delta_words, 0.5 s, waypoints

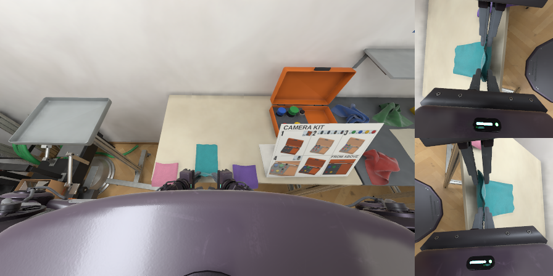R 34 673 174, -40 73 55, 1 -59 80, 2. L -45 674 175, 41 73 54, -1 60 -80, 13. Base. Head 0 60. Camera 727, 0 87 50, 100 0 0

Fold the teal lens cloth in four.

R left 1 up 23 away 25 tipnear 14 open 1 L right 1 up 23 away 26 tipnear 15 close 3 B500500500
